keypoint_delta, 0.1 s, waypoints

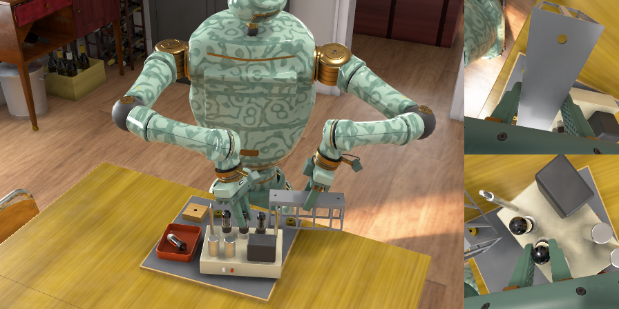R 26 925 1169, 26 95 -15, -52 1 -86, 21. L 194 916 1240, -31 95 4, -10 1 -99, 53. Base. Camera 1042, 0 53 85, 100 0 0

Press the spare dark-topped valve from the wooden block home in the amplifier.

R500522501490501482511501517 L501499501499500511497501485 B500500500
